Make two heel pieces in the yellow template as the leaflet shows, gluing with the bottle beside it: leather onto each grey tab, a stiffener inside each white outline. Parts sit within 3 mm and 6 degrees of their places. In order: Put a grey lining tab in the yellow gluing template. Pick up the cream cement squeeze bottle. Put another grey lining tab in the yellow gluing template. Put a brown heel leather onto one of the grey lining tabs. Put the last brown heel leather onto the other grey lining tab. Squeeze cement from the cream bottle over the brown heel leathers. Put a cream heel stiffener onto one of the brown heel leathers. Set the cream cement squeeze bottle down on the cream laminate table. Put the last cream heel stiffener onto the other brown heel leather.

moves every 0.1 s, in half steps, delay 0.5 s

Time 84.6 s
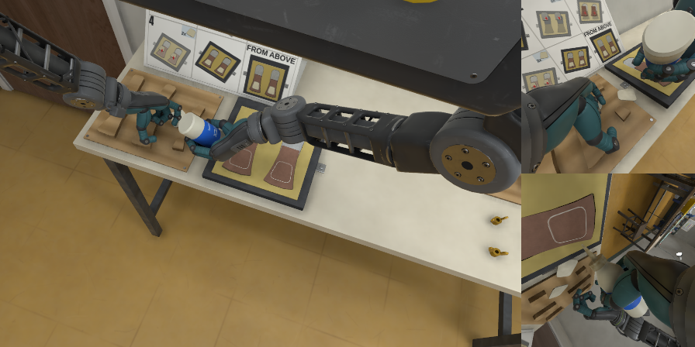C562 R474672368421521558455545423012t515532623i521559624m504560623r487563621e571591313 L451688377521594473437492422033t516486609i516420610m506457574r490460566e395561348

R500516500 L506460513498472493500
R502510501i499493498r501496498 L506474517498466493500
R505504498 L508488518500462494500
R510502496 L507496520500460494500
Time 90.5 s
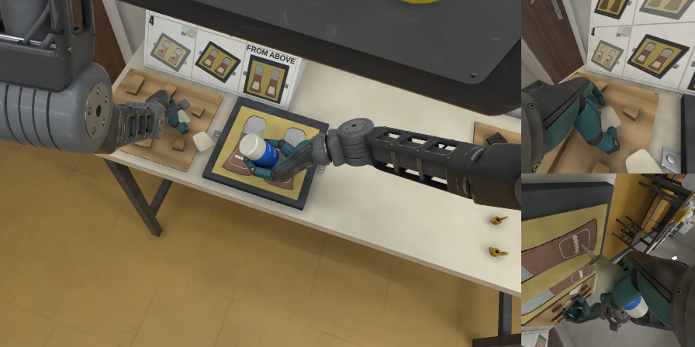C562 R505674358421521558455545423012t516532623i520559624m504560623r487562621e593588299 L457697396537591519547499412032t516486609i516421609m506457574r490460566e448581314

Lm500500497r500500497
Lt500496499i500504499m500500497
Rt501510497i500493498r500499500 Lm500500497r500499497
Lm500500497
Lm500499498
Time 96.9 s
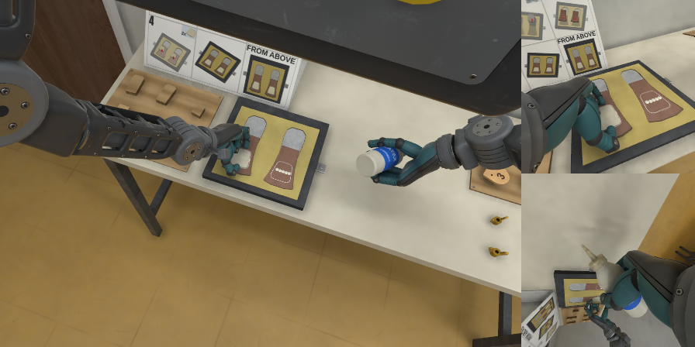C562 R566664353418524552496588453012t516532623i521558623m504560623r488563621e630563284 L497694364537592485467498405031t516485607i516422608m506457570r490460562e430577315

R495496502530488478500 L468444520499514504500i500503500m500500503
R494496504530488478500 L453446531499522504500t501496499i501504499m500499500
R493496502530488478500 L442456537497528503500t501500500i500501500m500500501
R495496502531488476500 L435478543496532505500t500501500
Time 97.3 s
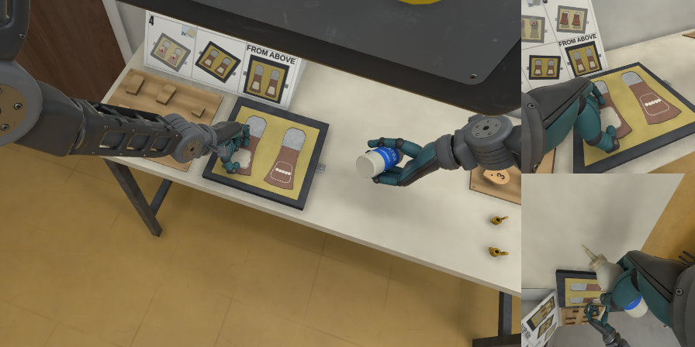C562 R565664353418525551502592460012t516532623i521558623m504560623r488563621e631562283 L497689364537592485467498405031t516485607i516422608m506457571r490460563e427574313

R495496502531488476500 L435502543496530505500
R496496500529488477500 L440528538498528506500
R496498500529488477500 L443542535498526506500
R494498500530488478500 L457546526499520504500
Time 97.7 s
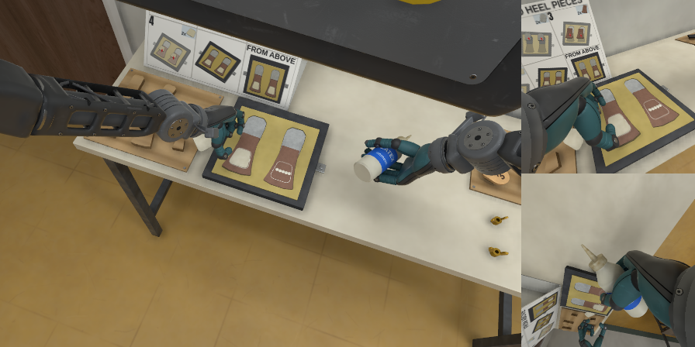C562 R564663354417527549519596481012t516532623i521558623m504560623r488563621e630561280 L490679368533592480457496410025t516481606i516425607m506456574r490460566e410568322

R494498500531488476500 L474542518499512502500
R494496500531488476500 L490532503
R494498498529488477500 L497522501
R493498502530488478500
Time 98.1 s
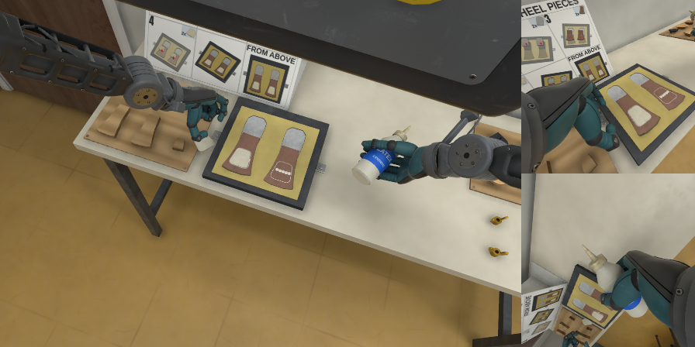C562 R563663354417529548534594501012t516532623i521558623m504560623r488563621e627562275 L479679375526593473442493419026t516482606i516425607m506457575r490460566e399565342

R494498500530488478500 L502504501
R492496499531488476500
R494496500531488476500
R494500500530488478500
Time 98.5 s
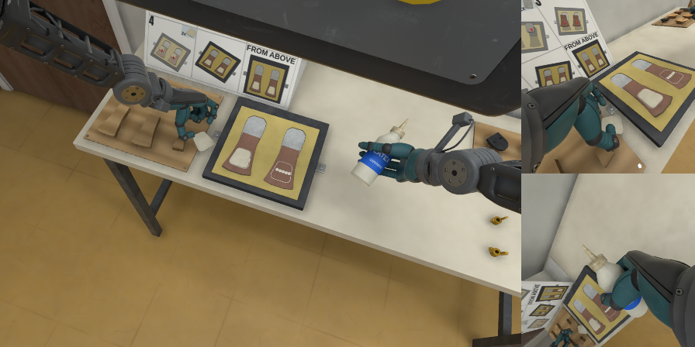C562 R562662354418533547548583526012t516532623i521558623m504560623r488563621e616564265 L472688378521593470434491425027t516482606i516425607m506457575r490460566e400567357

R494502500530488478500
R492510499529488477500
R492514499530488478500 L500500500
R495520502532488478500
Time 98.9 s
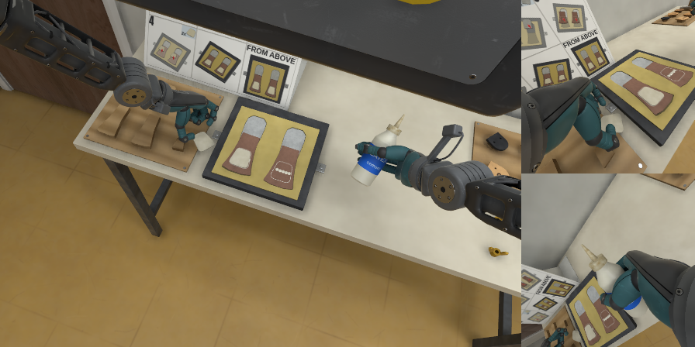C562 R561662354419536547557567547012t516532623i521558623m504560623r488563621e607566260 L472689378521593470434491425027t516482606i516425607m506457575r490460566e400567357

R496524500532490478500
R494528500533490481500
R493530497536490486500e461536534
R496530499536490486500e463540545
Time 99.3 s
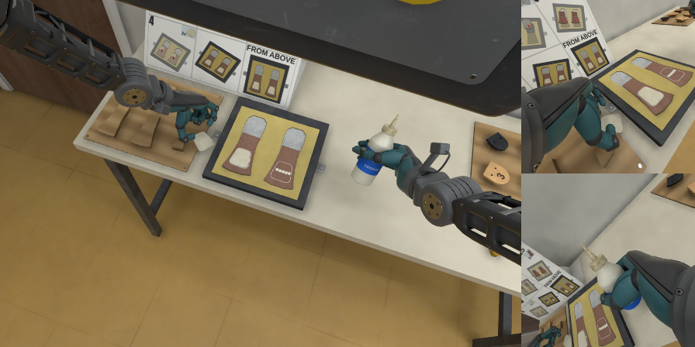C562 R559663353421538548561546565012t516532623i521558623m504560623r488563621e600568259 L472689378521593470434491425027t516482606i516425607m506457575r490460566e400567357

R496530499533492487500e467540551
R496530499525494491500
R496530500517496494500
R498526499510498497500
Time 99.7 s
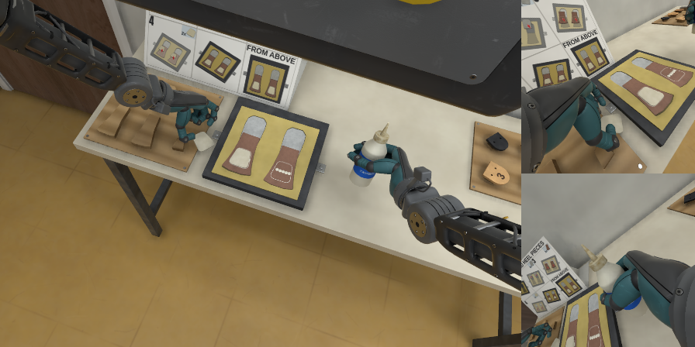C562 R558668353422537550560521577012t516532623i521558623m504560623r488562621e592574263 L472689378521593470434491425027t516482606i516425607m506457575r490460566e400567357

R500522500
R500516500
R500510500
R500506500t503510498i499493498r500498500
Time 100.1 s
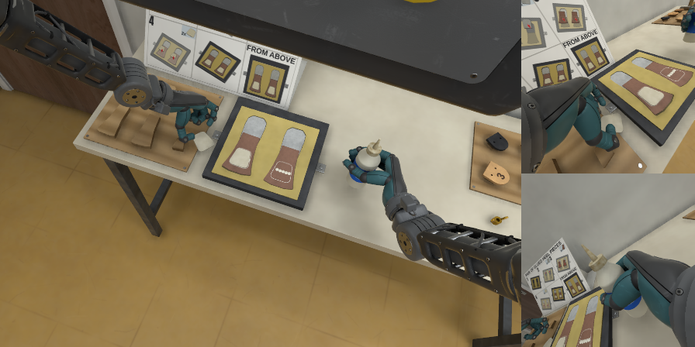C562 R558674353422532553557501582012t516532623i521558623m504560623r488562621e588580271 L472689378521593470434491425027t516482606i516425607m506457575r490460566e401567357

hold
hold
hold
hold
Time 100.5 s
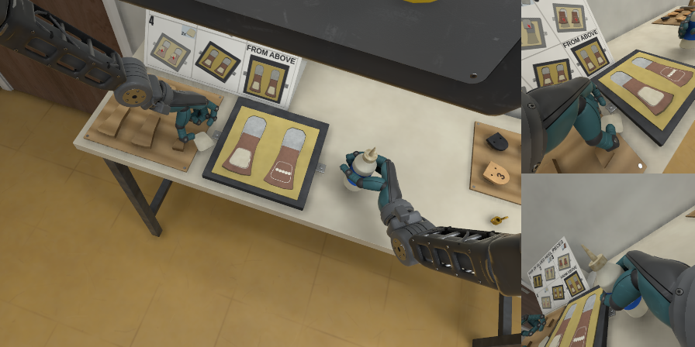C562 R557678353422530554556497583012t516532623i521558623m504560623r488562621e585584278 L473689378521593470434491425027t516482606i516425607m506457575r490460566e401567357

R500502500 L500504500
R502504501 L500508500
R502508501 L500516500498502499500
R503510499 L499522502
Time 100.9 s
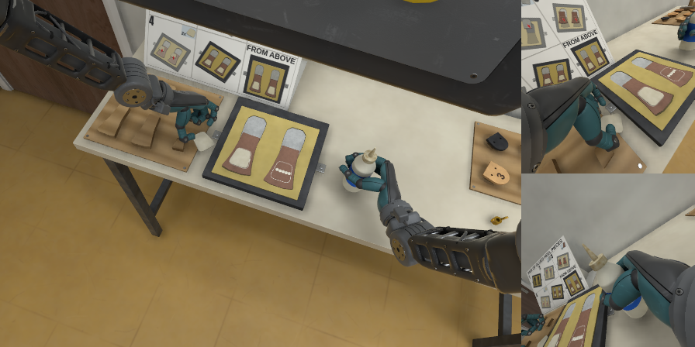C562 R557679353422531554556497583013t517531623i520558623m504560623r488562621e585584279 L472689378521593470434491425027t516482606i516425607m506457575r490460566e401567357

R501514498 L498528506499502502500
R500516500t501511497r500498499 L499528502
R500518500 L499528502
R501514503 L499524502
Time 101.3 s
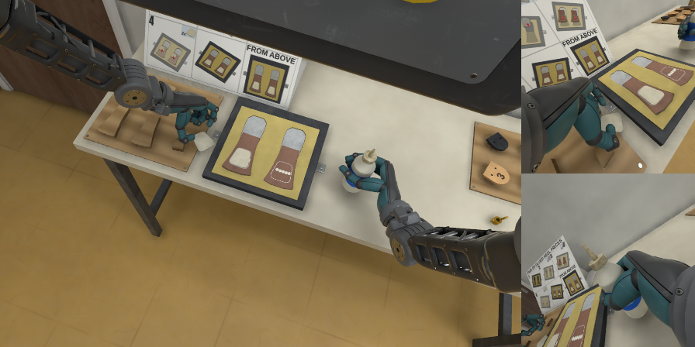C562 R557679353422531554556497583013t517531623i520558623m504560623r488562621e585584279 L472690378521593470434491425027t516482606i516425607m506457575r490460566e401567357

R500510500499500497500 L497518501
R501508498 L498512499
hold
hold
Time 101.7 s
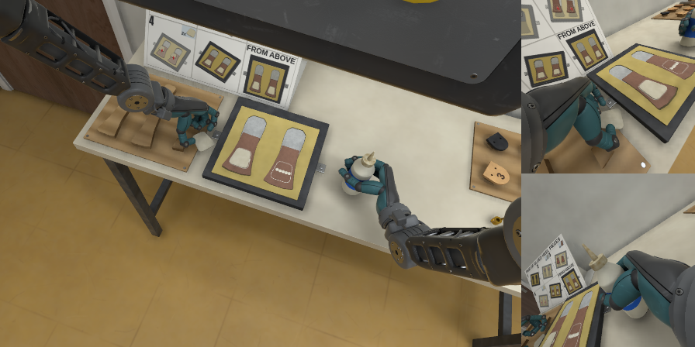C562 R558683353422530554556497583012t516532623i520558623m504560623r488562621e583586284 L472696379520593469433490426027t516482606i516425607m506457575r490460566e405571360

hold
Rt499510497 L498502499t499498500
Li500502500m500500499
Lt499497500i500504500m500500497r500500497
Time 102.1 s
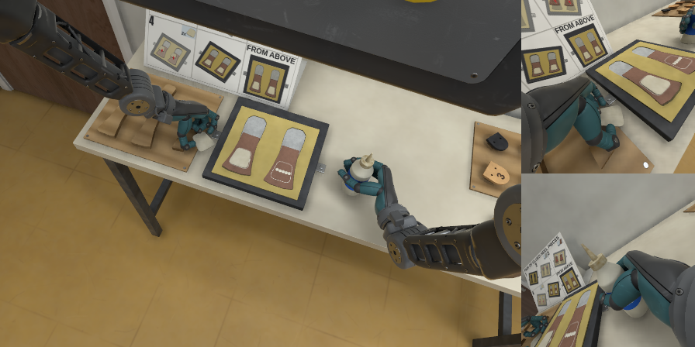C562 R558684353422531554556497583012t517532623i520558623m504560623r488562621e583587286 L472698379520593469433490426027t517482606i516425607m506457575r490460566e407572361

Lt499497499i500504499
L497502501t499498500m500500497r500500497
Lt499497500i500502500m500500497r500500497
L498502499i500502500m500500497
Lt499496499i500503500m500500497r500500497
Rt498509498 Lm500500497r500499498
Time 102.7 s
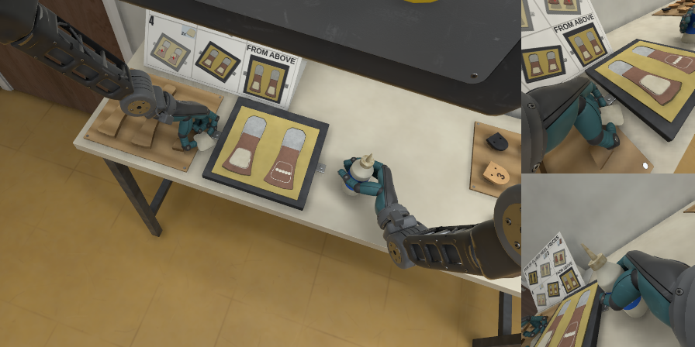C562 R558684353422532554556497583012t517532622i520558623m504560623r488562621e583587286 L472699379520593469433490426023t517480606i517428607m506457572r490460563e407573361

Lm500500497
Lm500499498r500499499
hold
hold
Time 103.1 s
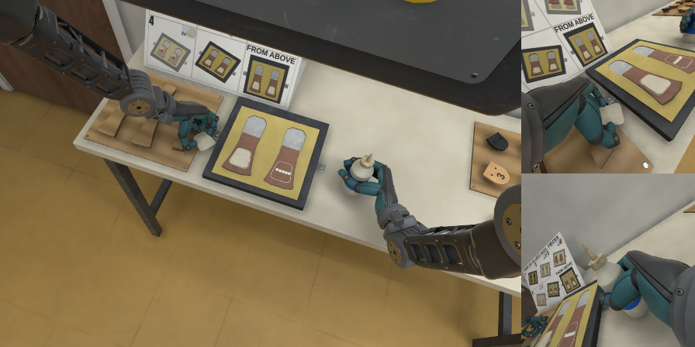C562 R558684353422532554556497583012t517532622i520558623m504560623r488562621e583587286 L472699379520593469433490426022t517479606i517428607m506457569r490460560e407573361

L500500500
hold
hold
hold
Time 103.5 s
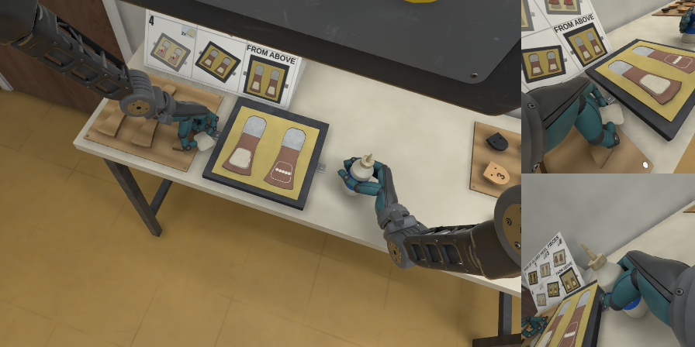C562 R558684353422532554556497583012t516532623i520558623m504560623r488562621e583587286 L472699379520593469433490426022t517479606i517428607m506456566r490458558e407573361

L500500500
hold
hold
hold
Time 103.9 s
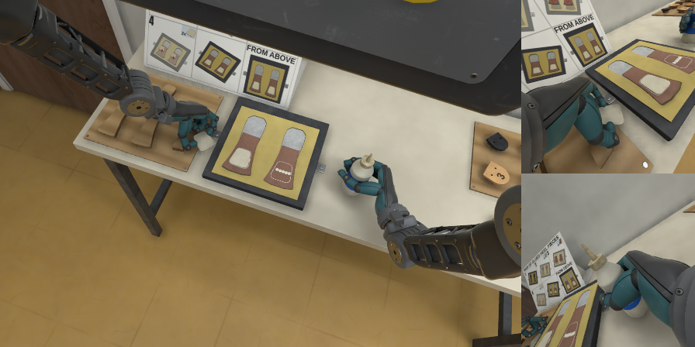C562 R558684353422532554556497583012t516532623i520558623m504560623r488562621e583587286 L472699379520593469433490426022t517479606i517428607m506456566r490458558e407573361

Lt500498500
Lt500499500i500501500
Lm500501508r500501508
Lt499497499i500502499m500501506r500501506
Rt498510497i500494498 L498500499m500500503r500500503
Lm500500498r500500498
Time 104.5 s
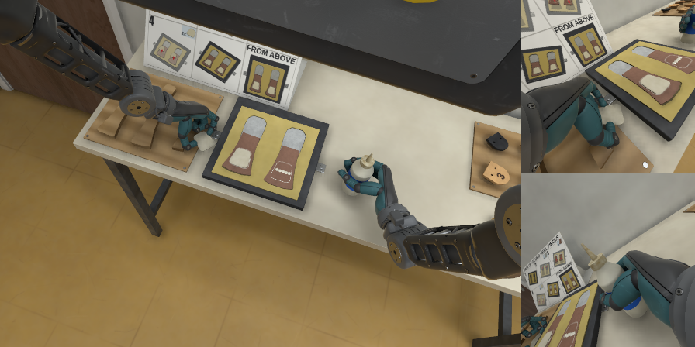C562 R558684353422532554556497583012t516532623i520558623m504560623r488562621e583587286 L472699379520593469433490426022t517478606i517428607m506456566r490458558e407573361

Lt500498500i500502500r500500497
Lm500500498
hold
hold
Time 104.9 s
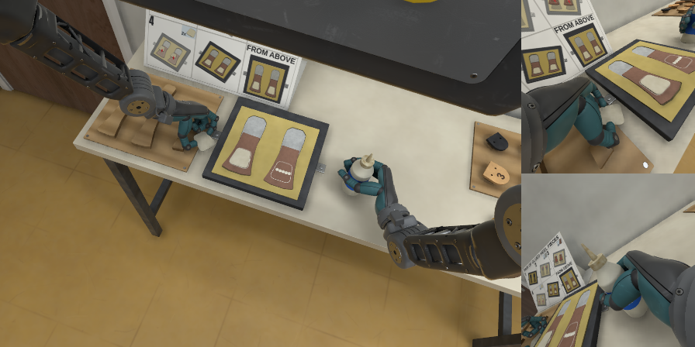C562 R558684353422532554556497583012t516532623i520558623m504560623r488562621e583587286 L472699379520593469433490426021t517478606i517428607m506457572r490459564e407572361

R500500500
L500500500
hold
hold
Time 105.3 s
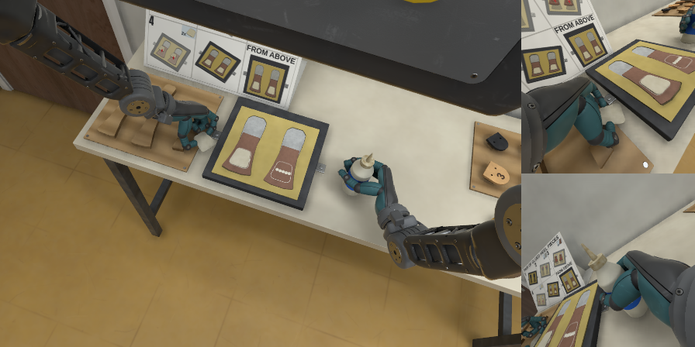C562 R558684353422532554556497583011t516532622i521557623m504560623r488562621e583587286 L472698379520593469433490426021t517478606i517428607m506457569r490459561e407572361

R500500500
hold
hold
hold
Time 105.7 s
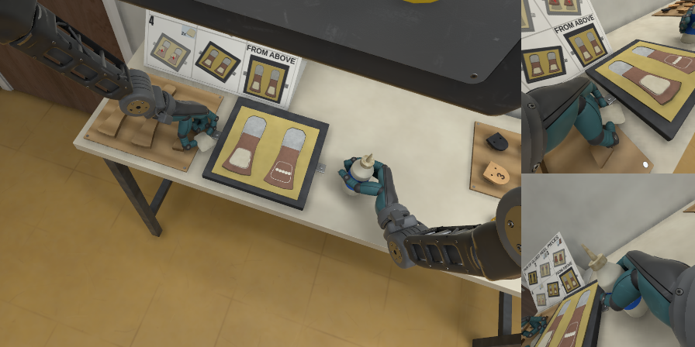C562 R558684353422532554556497583011t515532622i521557623m504560623r488562621e583587285 L472698379520593469433490426021t517478607i517428607m506456569r490459561e407572361

L500492500
L498482499
L498466499t500498499i500502499
L501452498t500498499
L503440497501502498500
Rt499507499i500496499 L505436487499506497500i500502500
Rt500502500i500499500r500499500 L516436465499514497500t500499500i500502500
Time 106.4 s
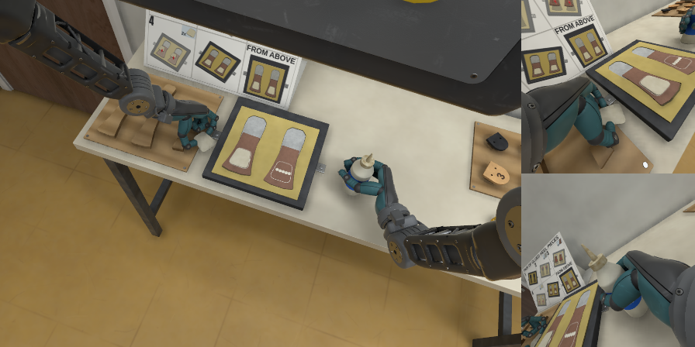C562 R558684353422532554556497583011t515532622i521557623m504560623r488562621e583587285 L472697379520593469433490426020t517477607i517429607m506456569r490459561e406571361

Rt500499500i500501500m500501500r500501500 L527440444497522497500t500498501i500502501m500500506r500501505
Rt500498499i500503500m500503500r500503500 L524462451t500499500i500501500m500500505r500500504
L509486478499508497500t500500501i500500501r500500504
Ri500501500 Lt500499500i500501500r500500501
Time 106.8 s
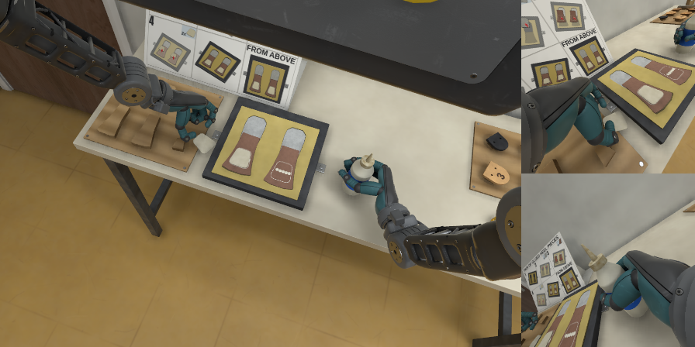C562 R558684353422532554556497583012t515532622i521557623m504560623r488562621e583587285 L472686378520593469432491427018t517476606i517430607m506456569r490459561e398565359

L499500502m500500501r500500501
Rt500501500
hold
hold
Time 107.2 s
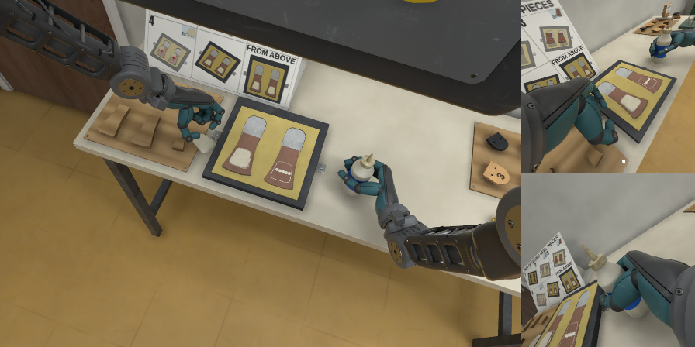C562 R558684353422532554556497583017t515529622i521560623m504562623r488564621e583587286 L476678369518592466425491435015t517474606i517432607m506456573r490460565e395560359

hold
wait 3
L500506506504494501500t499508500i499492500
Ri500499500 L497512512505486504500t499510500i499490500
L493524517508478507500
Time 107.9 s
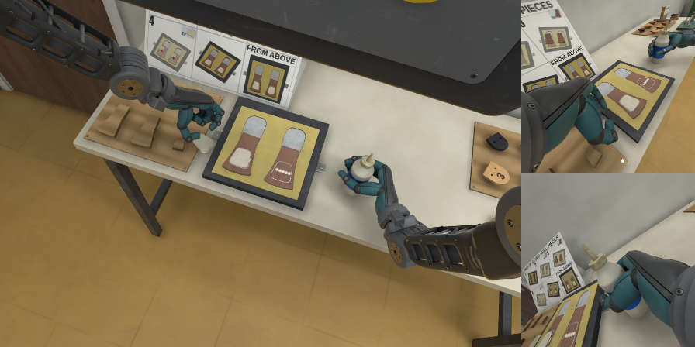C562 R558684353422532554556497583017t515530622i521561623m504563623r488565621e583587286 L476678370518592466424491435014t517474606i517433607m506457574r490460566e395560360

L490534524510474508500
L489542523510472508500
L489540522510474508500
Rt500501500 L492530514507482505500
L495520507
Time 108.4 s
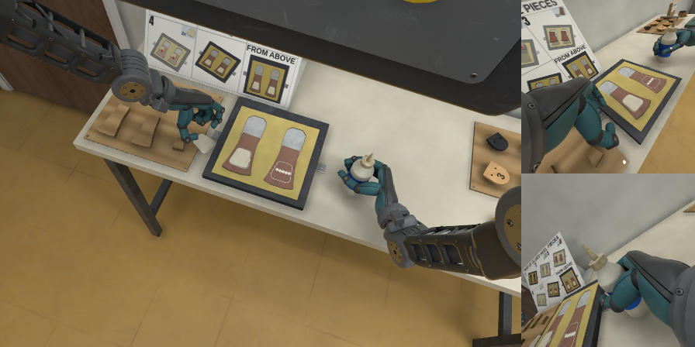C562 R558684353422532554556497583017t515530622i521560623m504563623r488565621e583587286 L476679371519593469429491430026t516481606i516425608m506456574r490460566e395562355

Ri500500499 L499510504504498501500
hold
Rt500501501i500501500
hold
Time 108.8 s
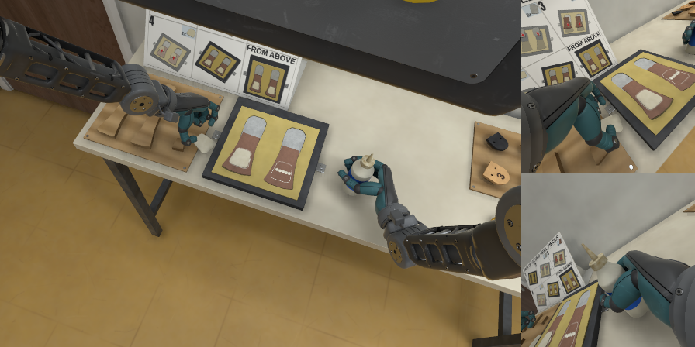C562 R558684353422532554556497583017t515530622i521560623m504563623r488565621e583587286 L474687376519596478443492418029t516483607i516423608m506456574r490460566e402568340

hold
hold
Rt500501499
L499500502
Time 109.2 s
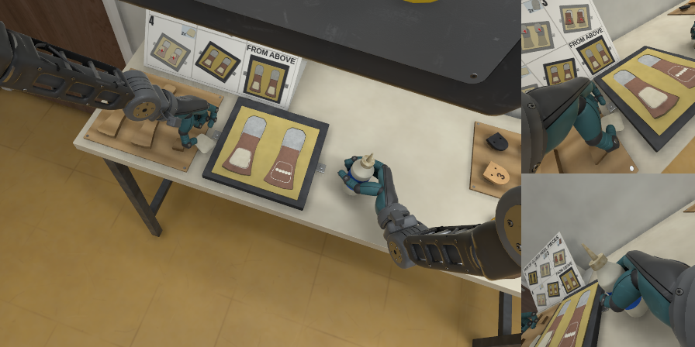C562 R558684353422532554556497583016t515530622i521560622m504563623r488565621e583587286 L473689376518596480444493417029t516483607i516423608m506456574r490460566e405570336

Ri499499500
L499502502
L500504500501504503500
Ri500499500 L499508502504506506500
L497512503507510509500
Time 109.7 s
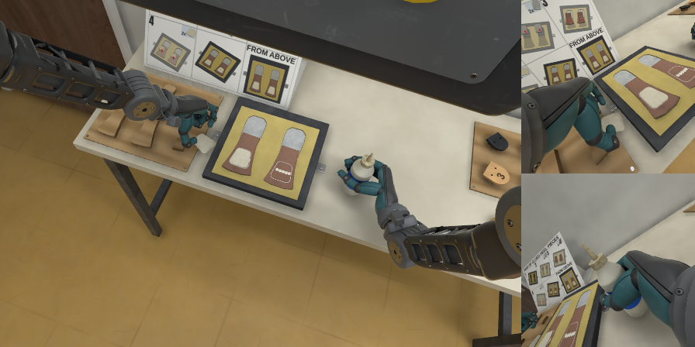C562 R558684353422532554556497583016t515531623i521561623m504563623r488565621e583587286 L473689377518596480444493417029t516483607i516423608m506456574r490460566e405570336

Ri501499500 L495518502507510509500
L497522503507510509500
L497524503505508509500
L499524504504506506500
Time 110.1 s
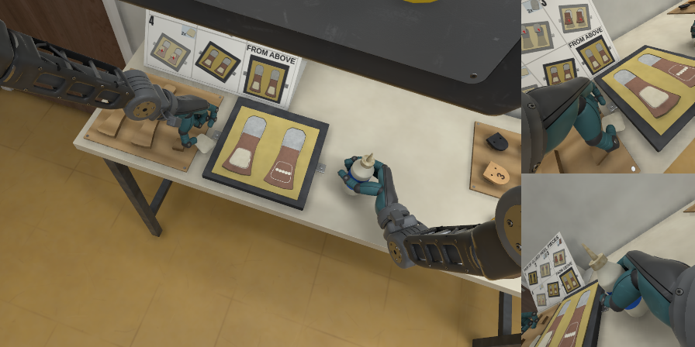C562 R558684353422532554556497583016t515531622i520561623m504563623r488565621e583587286 L473689377517597480443493418029t516483607i516423608m506456574r490460566e406570336

L499522504
L498522499
L498518499
L498512499
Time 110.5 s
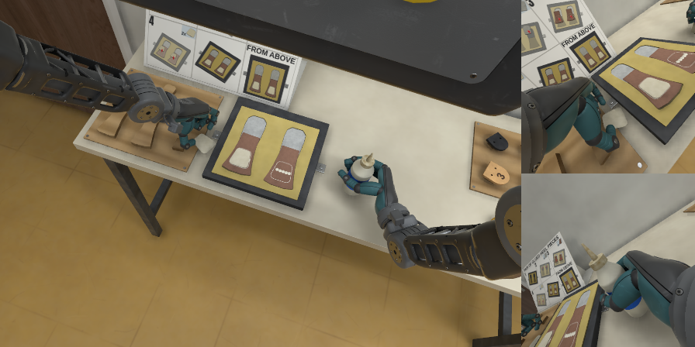C562 R558684353422532554556497583016t515530622i521560623m504563623r488565621e583587286 L472694378509598484438493422029t516483607i516423608m506456574r490460566e409572336

L500506500
Rt499500500
hold
hold
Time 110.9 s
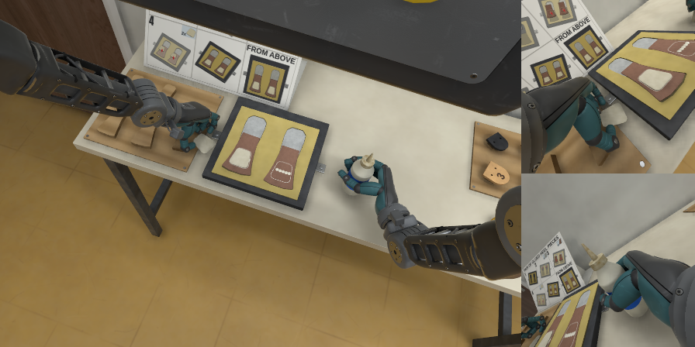C562 R558684353422532554556497583016t515530622i521560623m504563623r488565621e583587286 L471698378507599485437493423029t516483607i516423608m506456574r490460566e411574337

Lt500498500i500502500
Rt500501500 Lt500496499i500504499m500500497r500500497
L500502500
Lt500496499i500503499m500500497r500500497
L499502502t500497500i500502500m500500497r500500497
Ri499500500 Li500502500m500500497r500500497
Lm500500497r500500497
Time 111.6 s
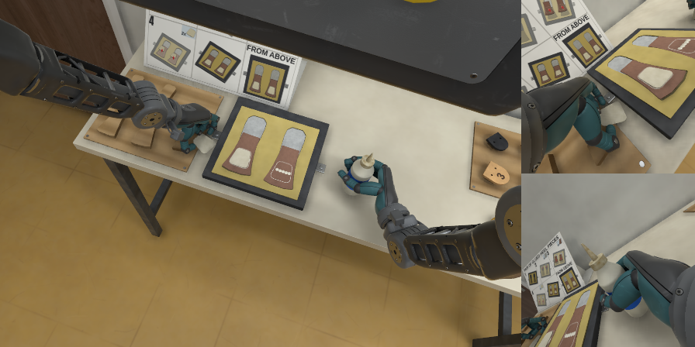C562 R558684353422532554556497583016t515530622i521560623m504563623r488565621e583587286 L471699378507599485437493423028t516483607i516424608m506456574r490460566e412575337

Lt500498500i500502500m500500497r500499498
Lt500497500i500503500m500500497r500499498
Lm500499498
Ri501500499 Lt500496500
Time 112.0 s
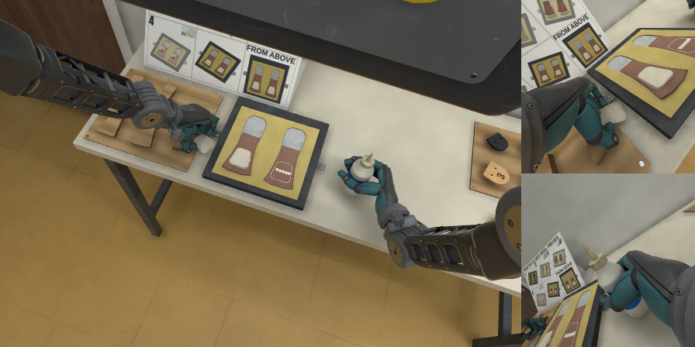C562 R558684353422532554556497583016t515530622i521560623m504563623r488565621e583587286 L471699378507599485437493423022t516478605i517427607m506456570r490460562e412575337

Rt501501499 Lr500499499
hold
L500500500i500503499
hold
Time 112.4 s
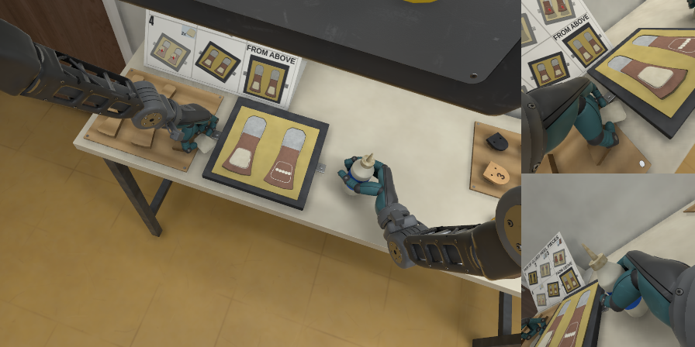C562 R558684353422532554556497583016t515530622i520560623m504563623r488565621e583587286 L471699378507599485437493423021t517478606i517428607m506456567r490459559e412575337

Rt500499501i500500501
hold
L500500500
hold
Rt500501500
Ri500499500
hold
Lt500498500i500501500
Lt501500500i500499501m500501503r500501503
Rt499501499 Lt500498499i500502500m500501508r500502507
Ri499499499 Lm500501505r500502505
Lm500500501r500500501
Lm500500497
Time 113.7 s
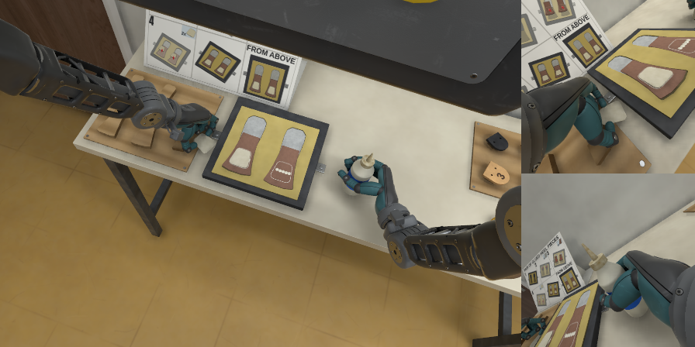C562 R558684353422532554556497583017t515530623i521560624m504563623r488565621e583587286 L471699378507599485437493423020t516477606i517429607m506455566r490458558e412575337

Rt500501500 Lt500497500r500499498
hold
Ri501500500
hold
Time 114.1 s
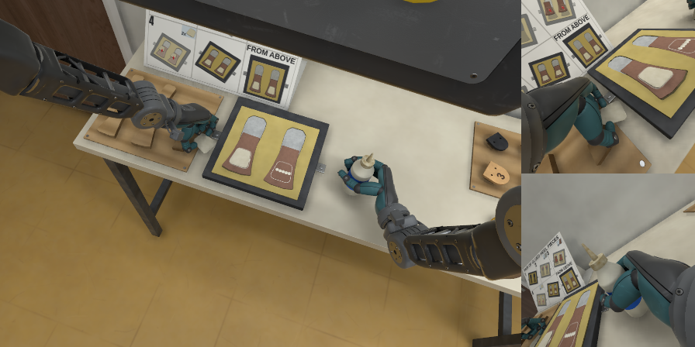C562 R558684353422532554556497583016t515530622i520560623m504563623r488565621e583587286 L471699378508599485437493423020t517477606i517429607m506457572r490460563e412575337

hold
Rt500497501i500503501m500503500r500503500 L500498500
Rt500493502i500509502m500508501r500508500 L501492498
Rt500490502i500514502m500509501r500509500 L501478498
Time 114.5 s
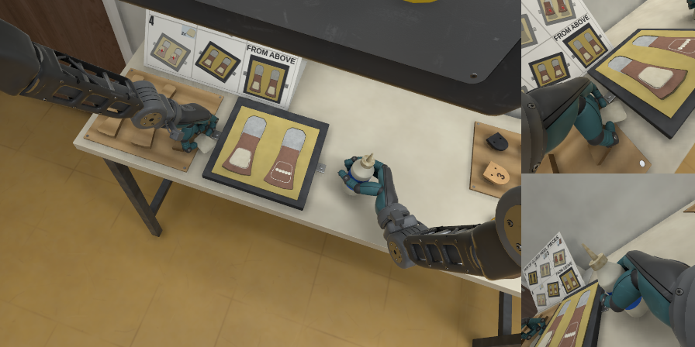C562 R558684353422532554556497583016t515531622i521560623m504563623r488565621e583587286 L471699378507599485437493423020t517477607i517429607m506457569r490459561e412575337

Ri500510501m500507501 L501464498
Rt500492501i500508501m500507501r500506500 L500450500
Ri500505500 L501442503
Rt500493500i500506500m500507500r500506500 L508436501500504500500
Ri500504500m500504500r500504500 L518434503500510500500
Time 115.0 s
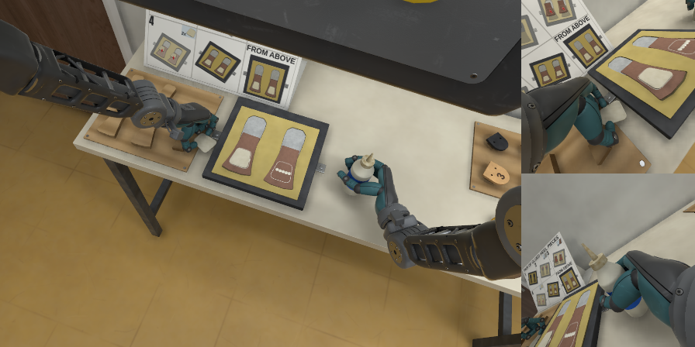C562 R558684353422532554556497583025t515527623i521565624m504568624r488570621e583587286 L471698378507599485437493423019t517477607i517428608m506457569r490459561e411575337

Rt500494500i500506501m500506501r500505500 L538438507499522497500
Rt500495500i500505500r500504500 L555448509498532495500
Rt500494500i500506500m500506500r500505500 L565464509498538495500
Ri500504500r500505500 L569480504496540494500
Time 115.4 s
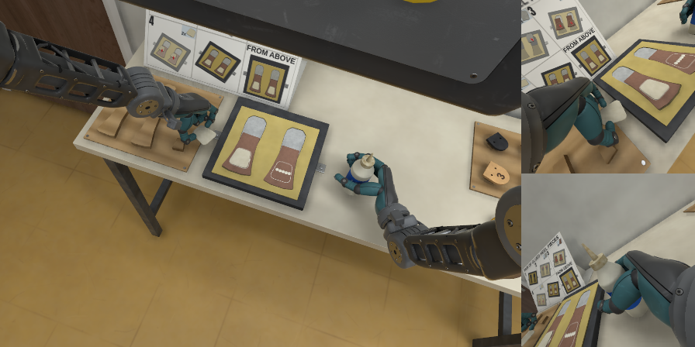C562 R558684353422532554556497583045t515517625i521577625m504577625r488578621e583587286 L472686378507599485437493423019t517477607i517428608m506457569r490459561e404568334

Rt500495500i500505500m500505500r500505500 L569492499495542496500
Rt500495500i500505500m500505500r500505500 L565498498495542496500i501503499m500499499r500500499
Rt500495500i500505500m500505500r500505500 L564504491495542496500t500497499i501504499m500499498r500500498
Rt500495500i500505500m500505500r500505500 L564508485495542496500
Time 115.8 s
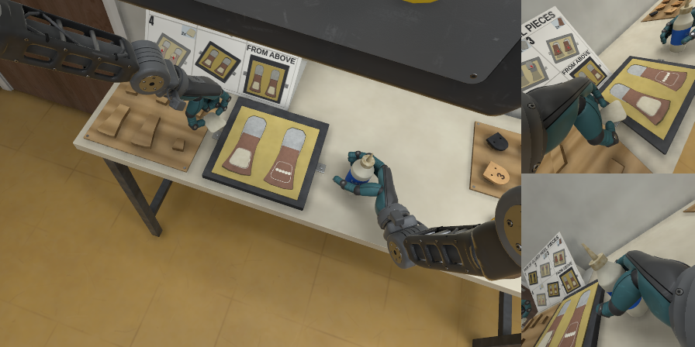C562 R558684353422532554556497583057t515511624i521583625m504583626r488583621e583587286 L480676379507598484425494434019t517477607i517428608m506457569r490459561e399565342

Rt500495500i500504500m500505500r500505500 L563514478495542496500m500500498r500500498
Rt500495500i500505500m500505500r500505500 L560518472494542498500
Ri500503500 L557524465494542498500
L557526460494542498500
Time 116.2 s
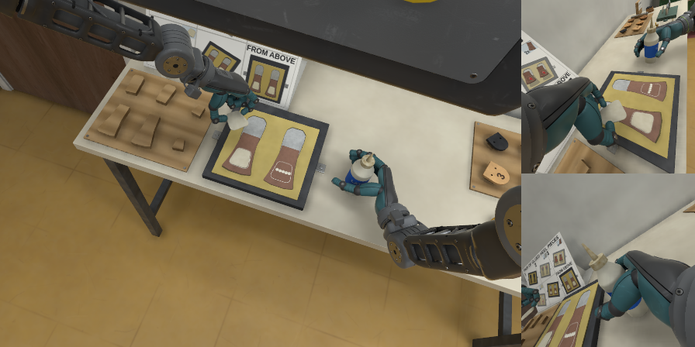C562 R558684353422532554556497583069t515505624i521589625m504589625r488589621e583587286 L493674379504598480409495458020t517477607i517429608m506456568r490459561e401567364

L555530453494542498500
L553530448494542500500
L549530446494540500500e626504557
L541530452496536500500e605512522
